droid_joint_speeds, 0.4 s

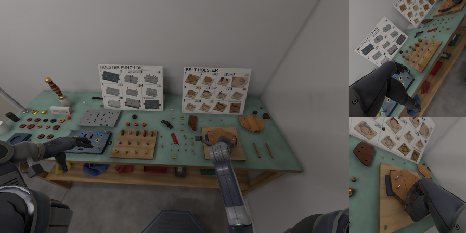R joints 57 -2 -69 104 -33 -71 47, 466 -211 28, 13 -6 -99, 83 -55 14, 0, tips 18 43 105, 18 57 108, 6 45 63, -10 43 56, -22 42 51. L joints 100 30 -48 110 62 -105 -46, 326 417 152, 0 0 -100, -91 41 0, 96, tips 15 12 123, 21 -106 124, 4 -106 125, -13 -107 122, -28 -104 102. Torso joints 627. Base. Head 3 48. Camera 111 5 667, 67 3 -74, 5 -100 0

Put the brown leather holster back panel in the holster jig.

[0.00, -0.04, 0.02, -0.04, -0.03, 0.07, 0.00, 1.00, 0.000, 0.000, 0.000, 0.000, 0.000, 0.000, 0.000, 0.000, 0.000, 0.000, 0.000, 0.000, 0.000, 0.000, 0.000, 0.00, 0.00, 0.00, 0.00, 0.00, 0.00, 0.00, 0.00, 0.000, 0.000, 0.000, 0.000, 0.000, 0.000, 0.000, 0.000, 0.000, 0.000, 0.000, 0.000, 0.000, 0.000, 0.000, 0.000, 0.000, 0.000, 0.000, 0.00, 0.00]
